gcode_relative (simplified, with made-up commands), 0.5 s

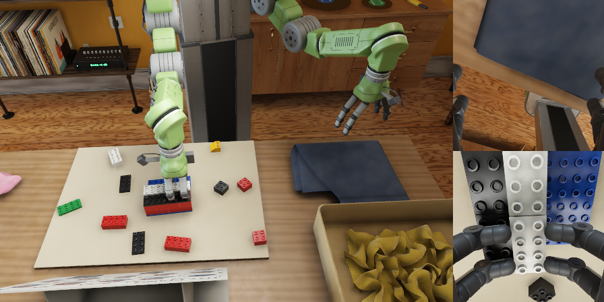R 480 -239 62, 0 0 -100, -99 13 0, 28, tips 18 -22 128, 18 22 129, -18 22 129, -18 -21 128. L 428 327 143, 0 0 -100, 20 -98 0, 126, tips 18 74 147, 18 -74 147, -18 -74 147, -18 74 147. Base. Camera 1120 -237 824, -69 15 -71, 23 97 -2

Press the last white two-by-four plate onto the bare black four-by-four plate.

T1 G91 G1 X-3.0 Y0.2 Z11.9 A0.0 B0.0 C0.0 S44.0
T1 M100 (thumb) 0.0 -7.4 2.6
T1 M100 (index) 0.0 5.6 0.8
T1 M100 (middle) 0.0 5.5 0.8
T1 M100 (ring) 0.0 -8.4 2.3
T2 G91 G1 X-0.3 Y0.1 Z0.1
